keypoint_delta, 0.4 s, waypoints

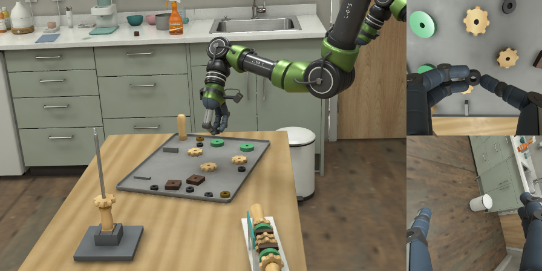R 458 434 1961, -45 54 71, 19 -72 67, 126, tips 0 -75 146, 12 74 147, -12 74 147. L 3 588 1576, 0 100 0, -43 0 -90, 13, tips 0 16 129, 12 -15 130, -12 -14 131. Base. Camera 675, -2 35 94, 100 6 0

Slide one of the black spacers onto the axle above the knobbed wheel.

R500500500t500500500i500500500m500500500 L424415364509500510493500488t500499499i500502499m500502499 B500500500
